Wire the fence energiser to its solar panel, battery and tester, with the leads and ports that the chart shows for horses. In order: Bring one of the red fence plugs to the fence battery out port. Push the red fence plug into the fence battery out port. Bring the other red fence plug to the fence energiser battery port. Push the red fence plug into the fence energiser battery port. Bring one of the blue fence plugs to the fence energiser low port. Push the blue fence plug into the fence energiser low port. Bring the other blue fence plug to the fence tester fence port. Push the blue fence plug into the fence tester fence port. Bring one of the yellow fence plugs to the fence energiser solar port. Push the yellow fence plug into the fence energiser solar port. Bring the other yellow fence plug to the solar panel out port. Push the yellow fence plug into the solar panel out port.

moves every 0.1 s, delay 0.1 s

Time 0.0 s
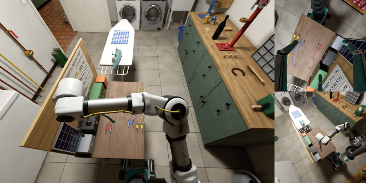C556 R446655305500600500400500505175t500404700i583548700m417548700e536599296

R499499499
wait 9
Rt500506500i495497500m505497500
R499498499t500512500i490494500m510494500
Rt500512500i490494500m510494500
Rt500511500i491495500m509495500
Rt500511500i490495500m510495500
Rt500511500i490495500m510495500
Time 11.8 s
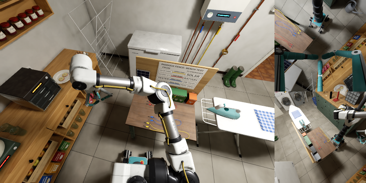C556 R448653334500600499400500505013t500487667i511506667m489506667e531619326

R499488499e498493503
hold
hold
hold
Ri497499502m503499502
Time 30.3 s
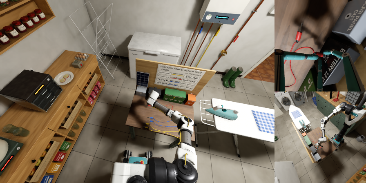C556 R551790421512590542525456586025t500487667i517510699m479509699e592707315

hold
Rm503501500
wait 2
R498499496
R498500493500499500500e505498499
R496501486500498500500
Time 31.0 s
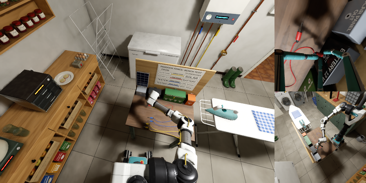C556 R551790421512590542525456586023t500487667i517510699m483510699e592707314

R496501481500497499500
R496501481500496499500
R496501484
R497500490
hold
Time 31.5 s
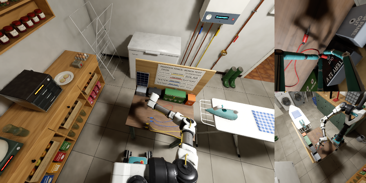C556 R550791416511590543521456587023t500487667i517510699m483510699e596708312

hold
hold
hold
Ri483490497m517490497
hold
hold
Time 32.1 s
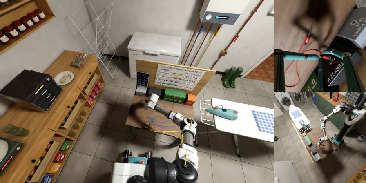C556 R550791414511590543521456587018t500487667i514508699m486509699e596708312

Ri488494497m513493496
R499499498i482492493m520491492
Ri477490490m523491490
Ri475491489m525492489
Ri474493488m526493488
Ri473495488m527495488
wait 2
R500499500
R500499503
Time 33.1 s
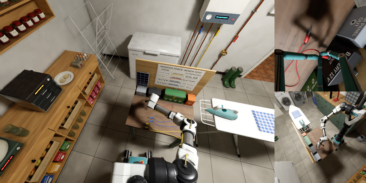C556 R550790415511590543521456587006t500487667i507502699m492502699e596708312

R501498507
R502497510
R503497512
R504496514i488502497m513502497
R505496516i483506496m520506496
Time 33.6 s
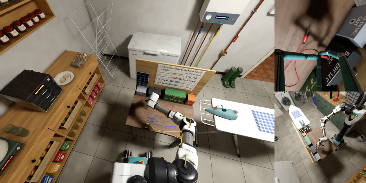C556 R550790417510590542521456588007t500487667i507497697m492497697e595707313

R505496517i479509495m523508495
R505496518i477508495m525507494
R505496518i475507494m526507493
Ri472506492m528506491
hold
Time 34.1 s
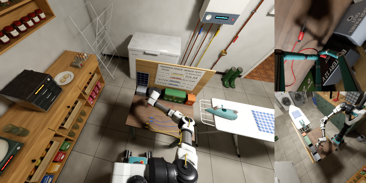C556 R552790421510590542521457588010t500487667i507493697m493492697e593706316

R502498505
R501499502
R500500495
R498501490
R497502488e509502494
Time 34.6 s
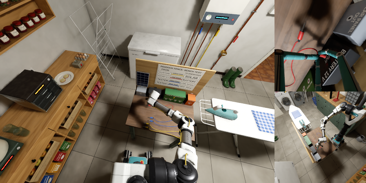C556 R552790421510590542521457588009t500487667i507493697m493493697e593707316

R497502488
R497502491
hold
Ri491495495m509496495
Ri487492492m513493492
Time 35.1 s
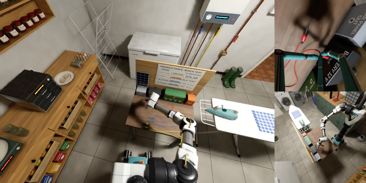C556 R551790417511590543521456587007t500487667i507505700m493504700e595707313

Ri484489491m516491491
Ri479487489m521488489
Ri500500496m500501496
Ri509506497m491507497
Ri509507497
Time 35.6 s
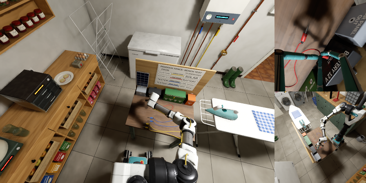C556 R551790417511590543521456587007t500487667i508503698m492503698e595707313

Ri514507499m486509500
Ri508504503m492505503
Ri503501504m497501504
Ri498499503
Rm502498501
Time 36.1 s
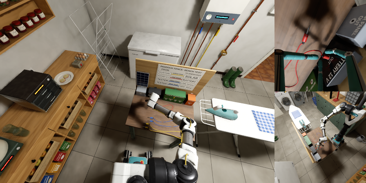C556 R550791417511590543521456587030t500487667i522513698m478513698e595707313

Ri498499501
Rm501500500
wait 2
R499494498
R499489498
R499478496
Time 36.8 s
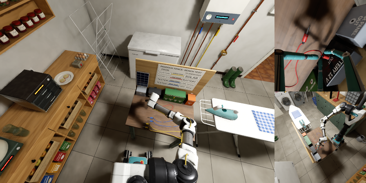C556 R550790416511590543521456587026t500487667i519511700m481511699e596707313

R498469494500498500500
R497466492500493500500
R497468490500486500500
R498476490500480500500e525482494
R497483490500476500500
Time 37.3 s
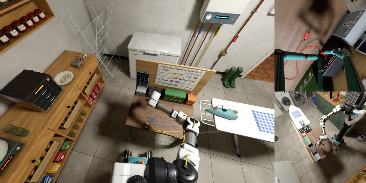C556 R550780414507590544514456589026t500487667i519511700m481511699e600704312

R497490490499474500500
R497494491499473500500
R497496492500472500500
R498498492500472500500
R498500492500472500500
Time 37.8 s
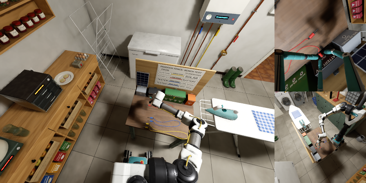C556 R548777411492590543483456588026t500487667i519511700m481511699e609698309

R497500492500472501500
R497501493500472501500
R497501493500472501500
R498502493500472500500
R497503493500473500500
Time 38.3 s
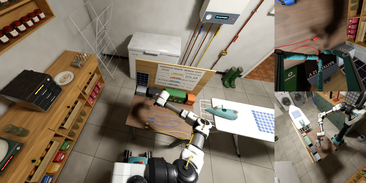C556 R546778409477590537452456576026t500487667i519511700m481511699e613695307

R497503494500473500500
R497503494500473500500e498490507
R496503494500472500500
R496504494500472500500
R496504494500472500500
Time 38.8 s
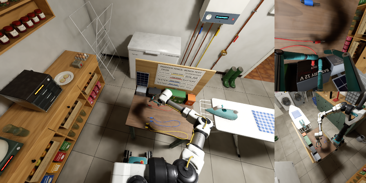C556 R544780405464590525426456552026t500487667i519511700m481511699e613691309

R496504494500472500500
R496503494500473500500
R496503494500474500500
R496502495500477500500
R497502496500481500500
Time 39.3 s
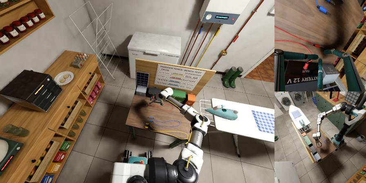C556 R543782403458590513414456526026t500487667i519511700m481511699e610691312

R497501497500486500500
R498500498500490499500
hold
hold
R499499499
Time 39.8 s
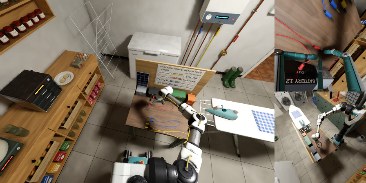C556 R542782402456590505411456511026t500487667i519511700m481511699e606691315

R499499499500500500500
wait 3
R499502498
R499506498
R498513498500501500500
R498521499
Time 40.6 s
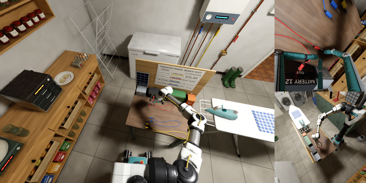C556 R542783402456590505411456511026t500487667i519511700m481511699e605692315

R497528499e489511501
R497533499500501500500
R497532499
R498528499
R498521498501501499500
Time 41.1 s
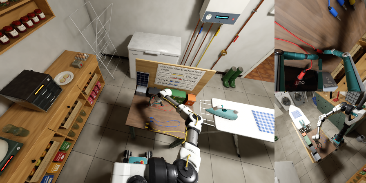C556 R542793402456590505411456512026t500487667i519511700m481511699e602696316

R499515498
hold
hold
R499501499500500500500
hold
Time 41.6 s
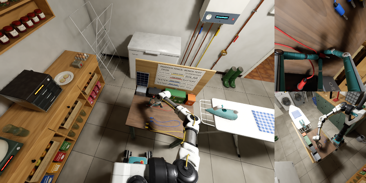C556 R542800402457590506411456513026t500487667i519511700m481511699e599699315

hold
hold
Ri489493500m510494500
Rm512493500
hold
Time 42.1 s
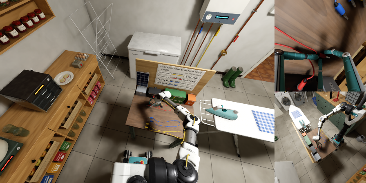C556 R542800402456590506411456513023t500487667i517510700m482510699e599699316

Ri494497499m507496500
Ri490496497m511495498
Ri486495496m516493497
Ri482494495m519492495
Ri479494493m522491492
